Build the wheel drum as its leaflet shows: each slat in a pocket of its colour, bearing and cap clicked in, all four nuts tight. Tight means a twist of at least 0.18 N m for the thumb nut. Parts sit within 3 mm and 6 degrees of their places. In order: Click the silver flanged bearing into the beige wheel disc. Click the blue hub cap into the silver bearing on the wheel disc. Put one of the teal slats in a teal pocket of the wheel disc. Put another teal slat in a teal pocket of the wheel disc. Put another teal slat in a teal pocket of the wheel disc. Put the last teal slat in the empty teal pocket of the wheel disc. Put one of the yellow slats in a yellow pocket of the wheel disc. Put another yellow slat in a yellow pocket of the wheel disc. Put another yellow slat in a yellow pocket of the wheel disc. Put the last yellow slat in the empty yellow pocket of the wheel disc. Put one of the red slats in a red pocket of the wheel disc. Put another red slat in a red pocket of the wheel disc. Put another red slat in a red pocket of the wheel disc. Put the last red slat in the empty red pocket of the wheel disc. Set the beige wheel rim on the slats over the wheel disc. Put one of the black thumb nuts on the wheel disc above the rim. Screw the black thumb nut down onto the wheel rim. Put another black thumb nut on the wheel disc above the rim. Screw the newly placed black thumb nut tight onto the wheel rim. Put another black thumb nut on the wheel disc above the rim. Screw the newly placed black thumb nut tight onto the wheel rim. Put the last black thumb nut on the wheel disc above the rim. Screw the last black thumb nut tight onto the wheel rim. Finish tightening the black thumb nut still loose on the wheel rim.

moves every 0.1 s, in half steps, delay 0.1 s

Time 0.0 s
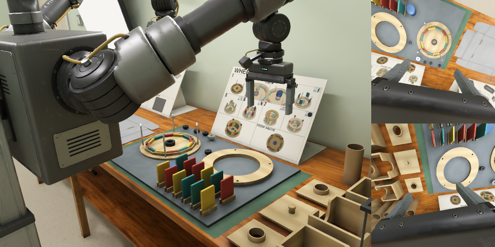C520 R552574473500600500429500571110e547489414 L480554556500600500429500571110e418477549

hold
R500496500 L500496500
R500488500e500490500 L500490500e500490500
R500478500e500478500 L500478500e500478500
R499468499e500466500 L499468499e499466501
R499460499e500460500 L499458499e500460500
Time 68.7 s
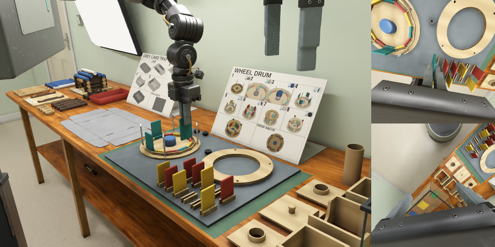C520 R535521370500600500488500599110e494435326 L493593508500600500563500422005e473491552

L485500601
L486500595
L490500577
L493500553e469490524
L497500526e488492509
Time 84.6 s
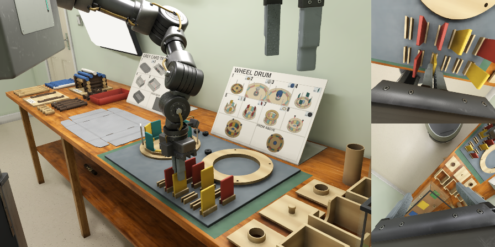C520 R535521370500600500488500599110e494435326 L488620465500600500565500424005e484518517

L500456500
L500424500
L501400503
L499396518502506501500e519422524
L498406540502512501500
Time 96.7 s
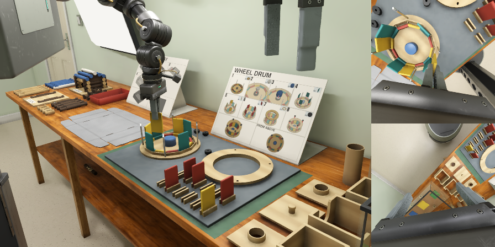C520 R535521370500600500488500599110e494435326 L467598530500600500465500406005e443494575

L502574501
L501556503
L499538502
L497528501
L500520500
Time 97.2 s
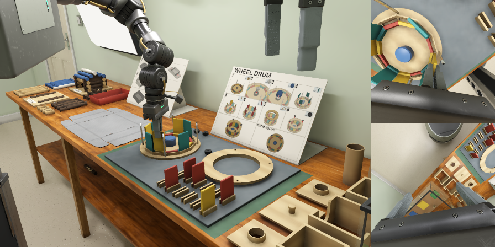C520 R535521370500600500488500599110e494435326 L467615530500600500464500407005e445504571

L500516500
L502510501
hold
hold
L500502500501500498517
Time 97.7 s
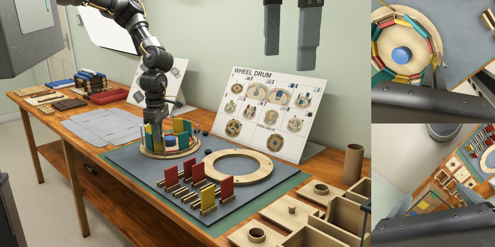C520 R535521370500600500488500599110e494435326 L467618530500600500464499407005e445506571

hold
hold
hold
L500488500
L500468500
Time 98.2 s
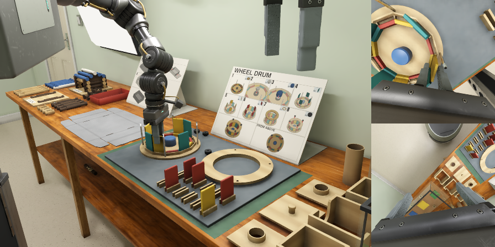C520 R535521370500600500488500599110e494435326 L467619530500600500464500407022e445506571

L501440498e500460512
L503412495500498500500
L512412475500490500500
L527440439501478503500
L540472410501470503500
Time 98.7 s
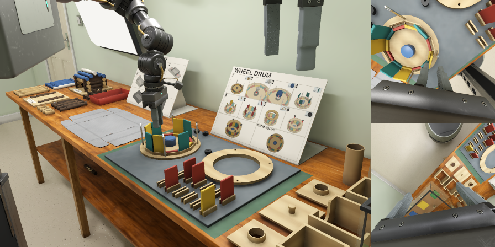C520 R535521370500600500488500599110e494435326 L469601527501600500469500405022e445497573

L548494396500466500500
L549506395500464500500
L548508396500464500500e589524410
L546506395500464500500e585518405
L546506395500462500500e575518402
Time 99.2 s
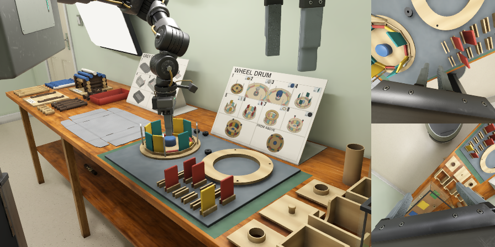C520 R535521370500600500488500599110e494435326 L481600500500600500500500400022e468501555

L546506395500462500500
L547506394500464500500
L547508395500464500500
L547508395500464500500
L548506396500464500500
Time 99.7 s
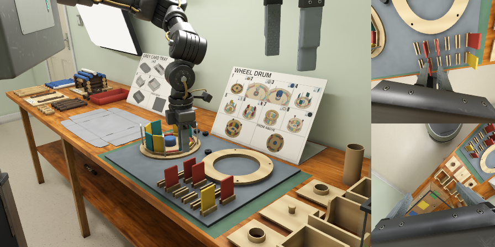C520 R535521370500600500488500599110e494435326 L493602472500600500533500406022e484506529

L546506395500464500500
L546510397501464498500
L544518401499466497500
L536528422499474497500
L521540459500484500500
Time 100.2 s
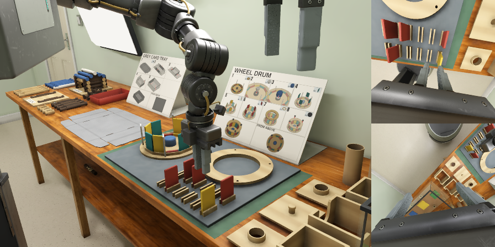C520 R535521370500600500488500599110e494435326 L505605445500600500561500421022e490512501

L508536486
hold
hold
hold
hold
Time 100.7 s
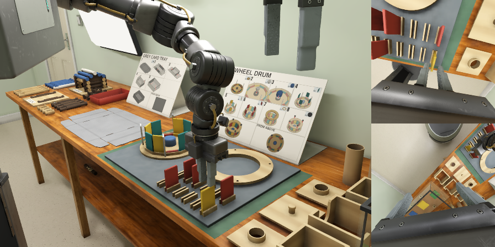C520 R535521370500600500488500599110e494435326 L507611442499600500565501424022e489516493

L500518500
L499534502
L499542502500502500500
L499538502
L499526502
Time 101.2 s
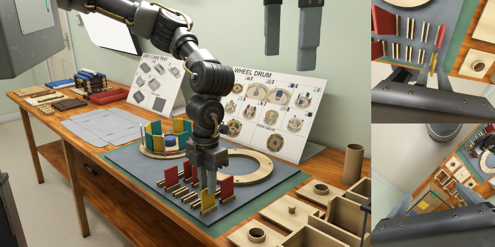C520 R535521370500600500488500599110e494435326 L507618442499600500564501423022e488519492

L498512499
hold
L500500500
L500500500498500499478
Le503494499
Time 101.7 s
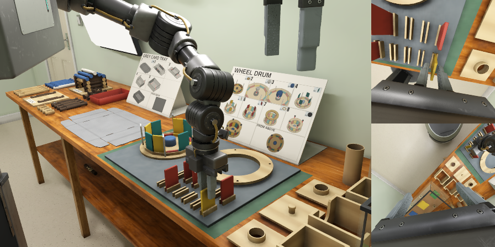C520 R535521370500600500488500599110e494435326 L507620442500600500564500423022e487521491

L500500500
hold
hold
hold
L500496500
L500480500
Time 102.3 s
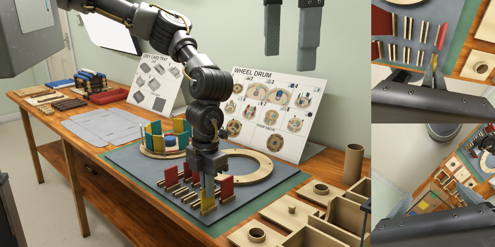C520 R535521370500600500488500599110e494435326 L507620442500600499564500423005e487520491

L500458500
L500430500
L500406504
L499396513502498501500e529418525
L497402530502496501500e529398534
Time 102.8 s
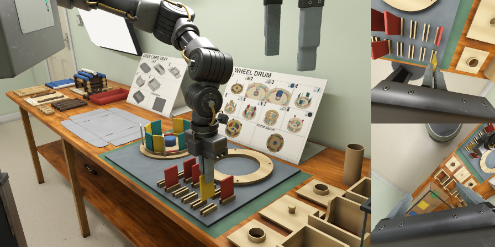C520 R535521370500600500488500599110e494435326 L507606442500600499564499423005e490512495

L492434564502490501500e513424562
L489470594501486503500e494462593
L486494611499484502500
L487500614500484500500
L488502612500484500500
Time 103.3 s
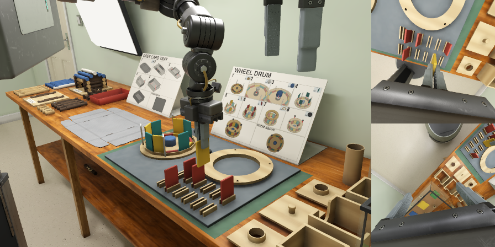C520 R535521369500600500488500599110e494435326 L505592460500600500571500429005e492497514

L486502611500484500500
L487502610500484500500
L487502610502484501500
L487502610502484501500e453484581
L488502612500484500500
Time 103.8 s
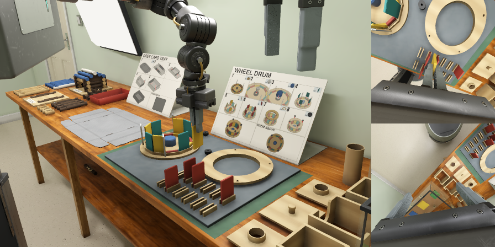C520 R535521370500600500488500599110e494435326 L502592489500600500580500441005e481496540

L489500611500484500500
L488500608500484500500
L487502610500484500500
L486502611500484500500
L488500608500484500500
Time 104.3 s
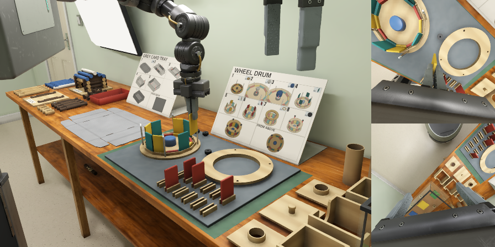C520 R535521370500600500488500599110e494435326 L499593519500600500588500453005e466493560

L490500604502484501500
L491502582502488501500
L494502556501492498500
L498500529501496498500
hold
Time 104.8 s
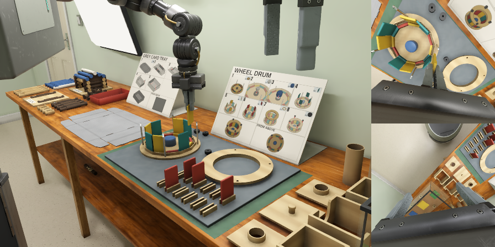C520 R535521370500600500488500599110e494435326 L497594542500600500593500464005e453492570

hold
hold
L498520499
L498544499
L498570499
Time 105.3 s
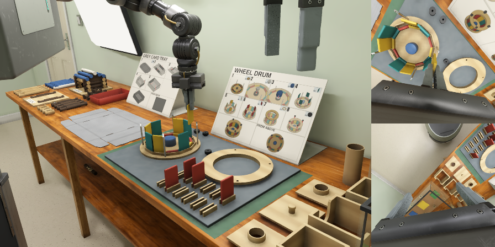C520 R535521370500600500488500599110e494435326 L497595543500600500593500465005e452492570

L500582500
L497576501
L497558501
L498540499
L498526499
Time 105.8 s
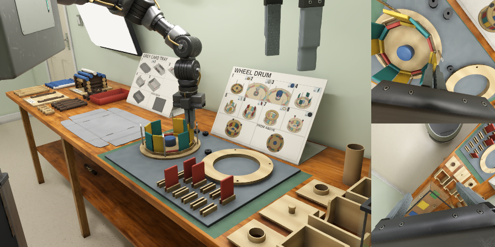C520 R535521370500600500488500599110e494435326 L496613544500600500593500464005e455503566

L500520500500500500500
L500516500
L500510500
hold
hold
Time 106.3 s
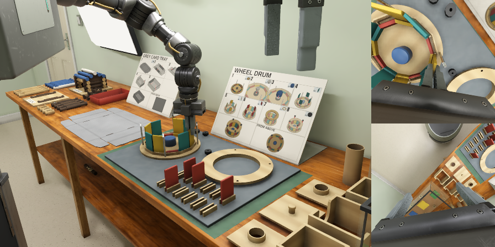C520 R535521370500600500488500599110e494435326 L496618543500600500593500464005e456507564

L498502499500500500517
hold
hold
hold
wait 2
L500488500
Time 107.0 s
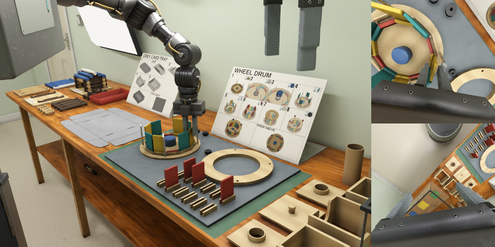C520 R535521370500600500488500599110e494435326 L496619543500600500593500464022e456507564

L500470500e500476509
L501442498
L500414496
L498414474500506500500
L499442436500516500500
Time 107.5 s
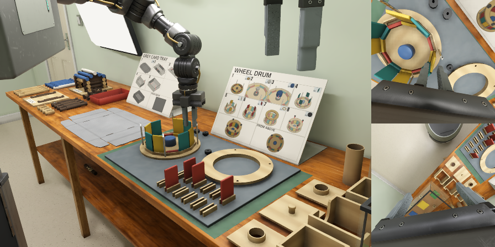C520 R535521370500600500488500599110e494435326 L496607543500600500593500464022e454500567

L499474403500524500500
L499498390499528502500e554508457
L499510385499528502500e562512445
L499512385500528500500e562520438
L498510384500528500500e560524433
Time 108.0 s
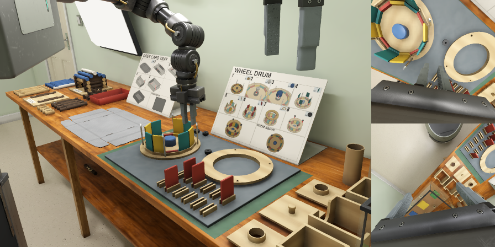C520 R535521370500600500488500599110e494435326 L496600520500600500584500446022e464498560

L497510386500528500500e560522426
L497516391500526500500
L499524394500526500500
L500532418500520500500
L500540454500512500500
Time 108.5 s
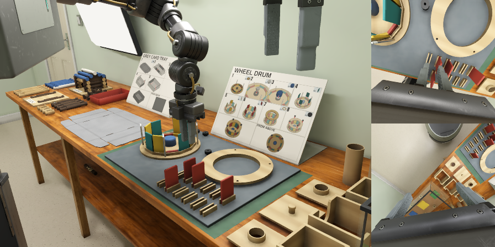C520 R535521370500600500488500599110e494435326 L495604490500600500568500427022e479505540

L498534483
L497518498
hold
hold
hold
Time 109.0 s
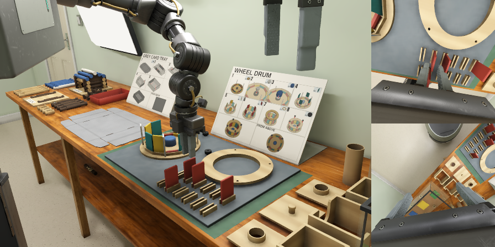C520 R535521370500600500488500599110e494435326 L495611484500600500564500424022e480510534

L501518498
L502534501
L499542502
L501538503
L499526502
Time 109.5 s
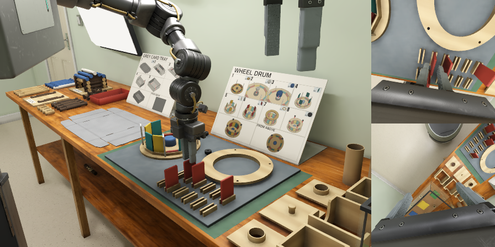C520 R535521370500600500488500599110e494435326 L495617484500600500565500424022e479513533

L501510498
L499502497
hold
L499500502500500500478
hold
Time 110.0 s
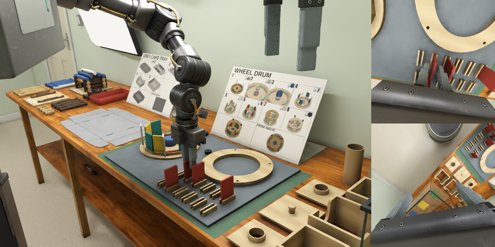C520 R535521370500600500488500599110e494435326 L495620484500600500565500424022e479516532

L500500500
hold
hold
hold
L500496500
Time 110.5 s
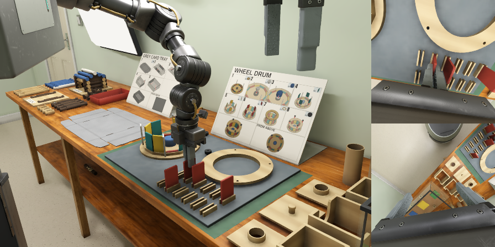C520 R535521370500600500488500599110e494435326 L495620484500600500565500424005e479516532

L500480500
L500456500
L500426500e514448517
L498404503
L496396516499502502500
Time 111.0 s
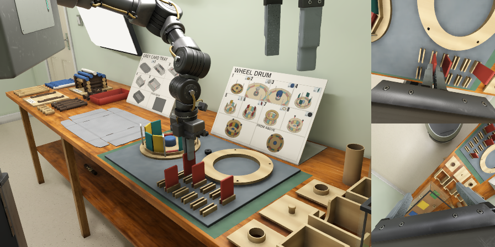C520 R535521370500600500488500599110e494435326 L495611484501600500565500424005e480510534

L491404534499506502500
L481436567500512500500
L474474597502516501500
L471496610499518502500
L470502612499520502500e426482585
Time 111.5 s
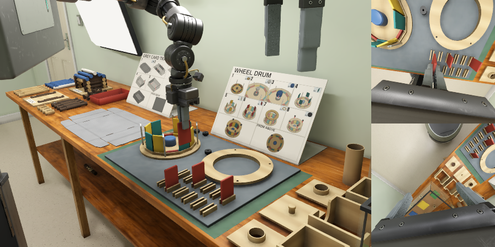C520 R535521369500600500488500599110e494435326 L492592497500600500559500419005e475496549

L468502611500520500500e423480576
L469502609501518498500e420480570
L469502609500518500500
L471500610500518500500
L469502609500520500500
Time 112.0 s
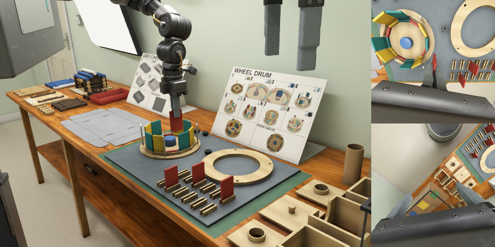C520 R535521370500600500488500599110e494435326 L484593526500600500544500410005e454491569

L469502613503520499500
L470502612500520500500
L471500610500518500500
L470500607500518500500
L472502601501518498500e449484518
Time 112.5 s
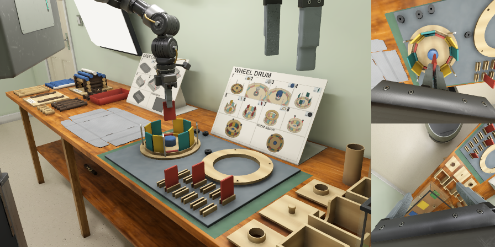C520 R535521370500600500488500599110e494435326 L476593556500600499527500404005e433488580

L477502583503516499500e466488511
L484500558502512501500
L493498528
hold
hold
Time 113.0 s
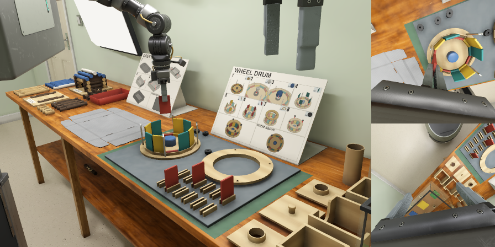C520 R535521370500600500488500599110e494436326 L471593574500600500516500401005e424486583

hold
hold
hold
L499522502
L501546503
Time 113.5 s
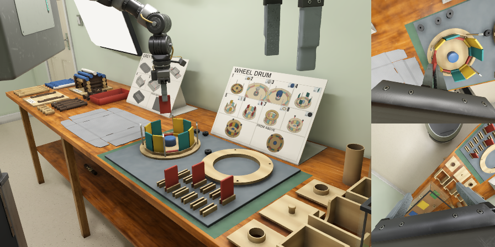C520 R535521370500600500488500599110e494436326 L471594574500600500516500401005e424486583

L502570501
L503580499
L500576500
L499558497
L499540497
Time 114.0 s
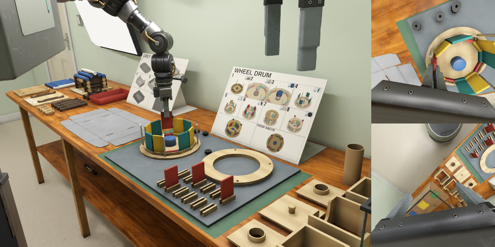C520 R535521370500600500488500599110e494436326 L472612574499600500516500401005e431494580

L499528497
L498520499
L500516500
L500510500
L500504500
